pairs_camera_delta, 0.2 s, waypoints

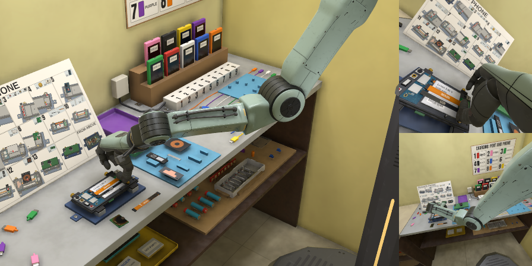R -239 113 1407, -12 78 61, -72 -50 49, 17, tips 22 31 128, 23 82 131, 8 52 89, -14 49 79. Camera 874, 1 -85 -52

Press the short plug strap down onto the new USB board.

position x=+2 y=+8 z=+5 grip=+1 thumb thumb_x=+0 thumb_y=-1 thumb_z=+0 index index_x=+0 index_y=+0 index_z=+0 middle middle_x=+0 middle_y=+0 middle_z=+0 ring ring_x=+0 ring_y=+0 ring_z=+0
